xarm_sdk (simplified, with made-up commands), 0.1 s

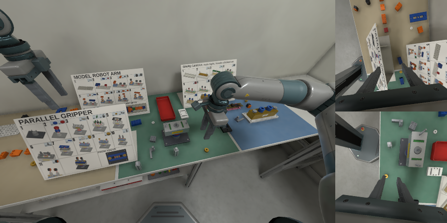R 450 -175 147, 1 0 -100, 99 12 1, 40. L 501 438 307, 0 0 -100, 98 21 0, 76. Base. Head 0 46. Camera 135 0 616, 69 0 -72, 0 -100 0
right.set_servo_cartesian([450.4, -175.2, 146.8, 179.7, -0.1, 96.7])
right.set_gripper_position(267)
left.set_servo_cartesian([500.9, 437.7, 307.0, 179.9, 0.1, 102.2])
left.set_gripper_position(503)
base.move(0.0, 0.0, 0.0)
head.move(0.0, 45.9)

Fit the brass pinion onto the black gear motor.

right.set_servo_cartesian([433.3, -204.5, 116.4, 180.2, 0.3, 95.6])
left.set_servo_cartesian([501.1, 438.0, 306.8, 179.9, 0.0, 102.3])
